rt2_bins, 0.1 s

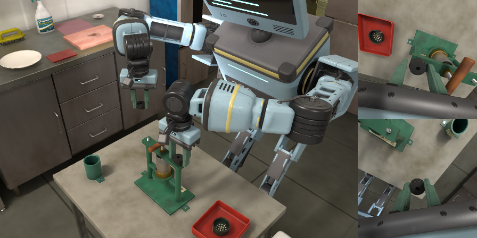R 499 -176 236, 0 -1 -100, 70 -71 1, 28. L 552 64 193, 0 0 -100, 10 -99 0, 40. Base. Camera 1035 571 857, -55 -58 -60, -73 69 0

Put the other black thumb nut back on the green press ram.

0 128 128 128 128 128 128 255 129 128 128 128 128 172 161 128 128 128
